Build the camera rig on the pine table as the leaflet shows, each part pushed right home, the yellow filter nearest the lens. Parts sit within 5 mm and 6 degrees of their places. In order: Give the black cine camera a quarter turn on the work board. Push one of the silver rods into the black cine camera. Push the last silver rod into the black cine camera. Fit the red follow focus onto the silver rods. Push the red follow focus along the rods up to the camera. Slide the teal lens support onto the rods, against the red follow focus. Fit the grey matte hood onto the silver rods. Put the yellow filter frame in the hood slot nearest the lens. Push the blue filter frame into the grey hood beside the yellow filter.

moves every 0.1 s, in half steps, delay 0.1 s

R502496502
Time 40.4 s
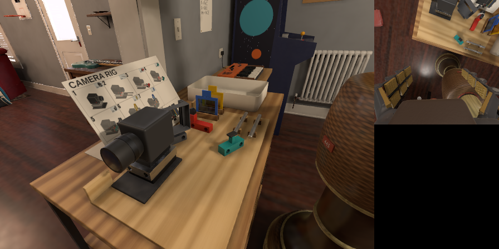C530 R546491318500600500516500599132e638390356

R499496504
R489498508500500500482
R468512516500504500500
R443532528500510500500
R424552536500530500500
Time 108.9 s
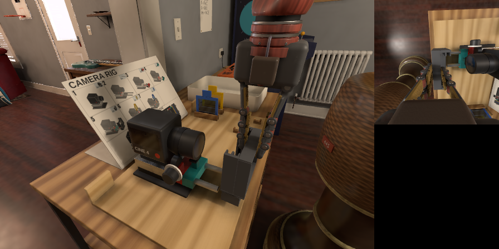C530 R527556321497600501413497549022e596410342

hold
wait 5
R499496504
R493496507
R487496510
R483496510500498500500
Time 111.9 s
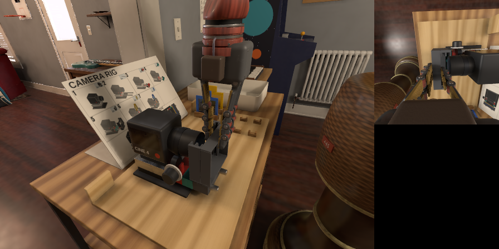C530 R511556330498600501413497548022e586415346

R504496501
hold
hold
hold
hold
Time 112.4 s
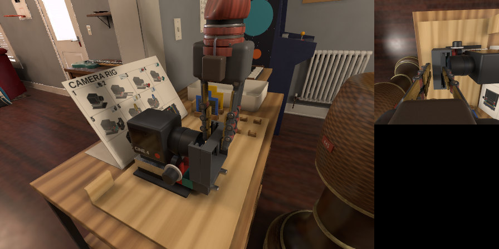C530 R511556329497600501413497548035e586414345

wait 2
R502488502
R502474502
R503458508
R505450520500504500491
R507458550500518500500
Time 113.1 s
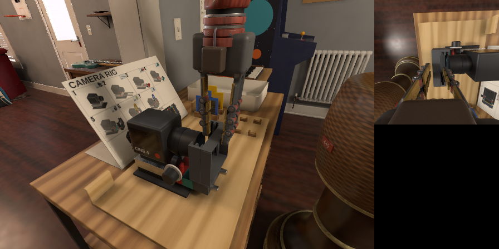C530 R511552330497600501412497548035e589412346

R511474581498532500500
R515488611498544498500
R515494627498552498500
R517500631500556500500
R519506631500556500500
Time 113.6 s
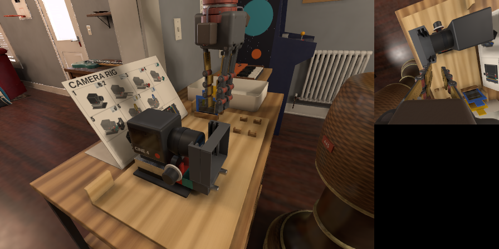C530 R513546357498600499436499577026e594408360

R523512630500556498500
R525516630500556498500
R523516630502556498500
R521514630502556500500
R519512631502558500500
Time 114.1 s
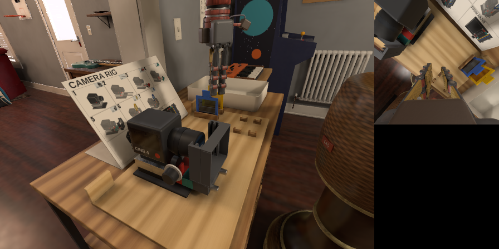C530 R517549388499600499478501598026e593410371

R517508631502558498500
R513506629502556498500
R512508625502552498500
R510508610502546498500
R510508591502536500500
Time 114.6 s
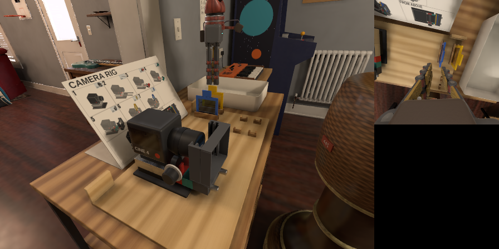C530 R520552423499600498530502595026e591415388

R507510570502522500500
R505512550
R504510530502502500500
R502506514
hold
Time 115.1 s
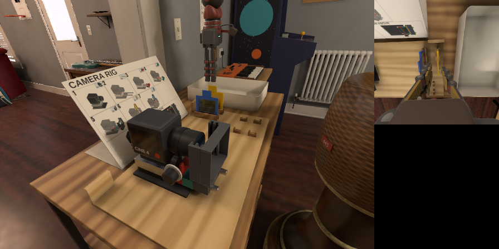C530 R521556441500600498547502588026e588420398

Re488496504
hold
hold
hold
hold
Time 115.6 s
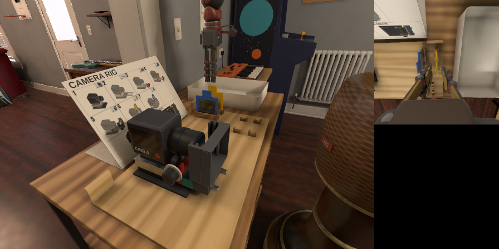C530 R521556442500600499547501588026e588420398

hold
hold
hold
R501498494
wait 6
R504504497
R506516497502500502500
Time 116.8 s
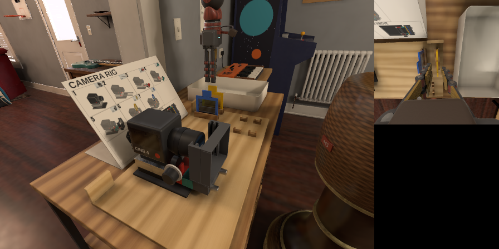C530 R521557441500600499547501588026e588420398

R506534499
R504544497
R502536498
R502518498
hold
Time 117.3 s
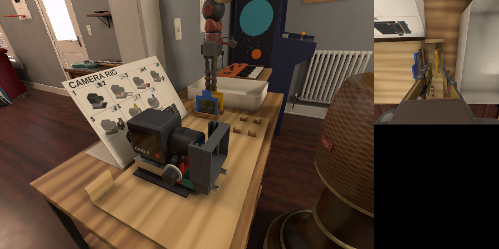C530 R521566442499600499547501588026e585424400

hold
R502496498
R502498498500502500474
hold
hold
